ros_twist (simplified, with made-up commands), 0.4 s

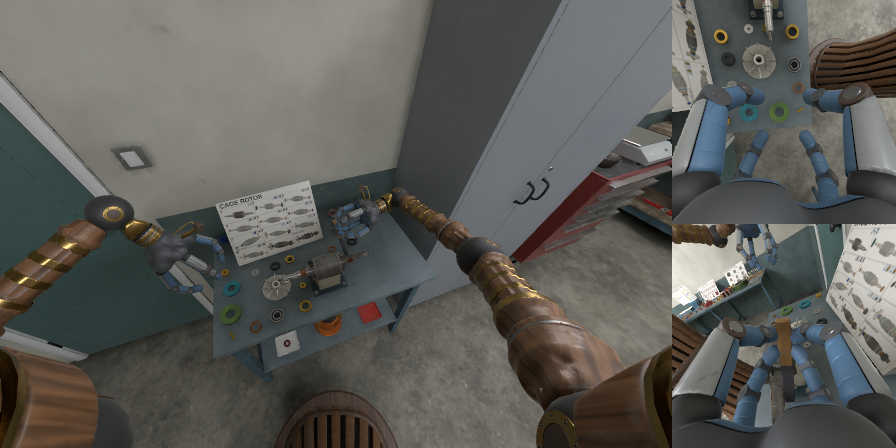R 721 -8 238, -42 88 -21, 39 -4 -92, 24, tips 0 -23 176, 22 2 175, 6 21 175, -20 -1 175. L 493 400 283, 0 -42 -91, -47 -80 37, 79, tips 0 49 179, 50 0 179, 0 -50 179, -49 0 179. Base. Head 0 46. Camera 119 4 894, 69 0 -72, 0 -100 0

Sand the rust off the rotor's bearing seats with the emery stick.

right_twist: {linear: {x: -0.027, y: -0.032, z: -0.090}, angular: {x: 0.00, y: 0.00, z: 0.00}}
right_gripper: {position: 0.009}
right_thumb: {thumb_x: 0.000, thumb_y: 0.000, thumb_z: 0.000}
right_index: {index_x: 0.000, index_y: 0.000, index_z: 0.000}
right_middle: {middle_x: 0.000, middle_y: 0.000, middle_z: 0.000}
right_ring: {ring_x: 0.000, ring_y: 0.000, ring_z: 0.000}
left_twist: {linear: {x: -0.001, y: -0.001, z: 0.001}, angular: {x: 0.00, y: 0.00, z: 0.00}}
left_gripper: {position: 0.080}
left_thumb: {thumb_x: 0.000, thumb_y: 0.000, thumb_z: 0.000}
left_index: {index_x: 0.000, index_y: 0.000, index_z: 0.000}
left_middle: {middle_x: 0.000, middle_y: 0.000, middle_z: 0.000}
left_ring: {ring_x: 0.000, ring_y: 0.000, ring_z: 0.000}
cmd_vel: {linear: {x: 0.000, y: 0.000}, angular: {z: 0.000}}
head: {pan: 0.00, tilt: 0.00}
